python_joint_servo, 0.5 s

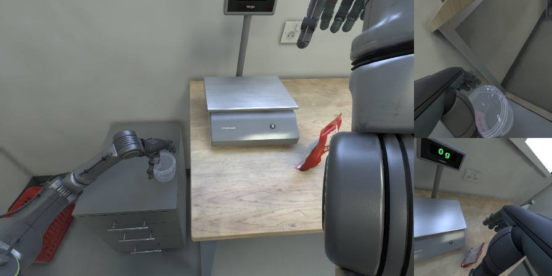R joints 122 4 33 13 -113 29, 706 76 660, 0 0 -100, 100 0 0, 114, tips 18 -13 147, 25 124 148, 5 125 149, -15 125 145, -33 123 122. L joints 15 49 127 35 -100 42, 550 447 96, 0 0 -100, -97 -26 0, 114, tips 18 27 138, 25 -133 143, 5 -133 144, -15 -133 141, -33 -129 118. Torso joints 478. Camera 293 -16 756, 54 45 -71, 66 -75 2
right.servo_j([2.123, 0.069, 0.580, 0.223, -1.973, 0.508])
right.gripper.move(0.114)
right.move_thumb(0.018, -0.013, 0.147)
right.move_index(0.025, 0.124, 0.148)
right.move_middle(0.005, 0.125, 0.149)
right.move_ring(-0.015, 0.125, 0.145)
right.move_little(-0.033, 0.123, 0.122)
left.servo_j([0.266, 0.857, 2.224, 0.611, -1.748, 0.735])
left.gripper.move(0.114)
left.move_thumb(0.018, 0.027, 0.138)
left.move_index(0.025, -0.133, 0.143)
left.move_middle(0.005, -0.133, 0.144)
left.move_ring(-0.015, -0.133, 0.141)
left.move_little(-0.033, -0.129, 0.118)
torso.move(0.478)

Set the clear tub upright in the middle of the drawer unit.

left.servo_j([0.258, 0.848, 2.221, 0.598, -1.742, 0.727])
left.move_thumb(0.018, 0.018, 0.144)
left.move_index(0.025, -0.124, 0.149)
left.move_middle(0.005, -0.124, 0.149)
left.move_ring(-0.015, -0.122, 0.145)
left.move_little(-0.033, -0.121, 0.124)
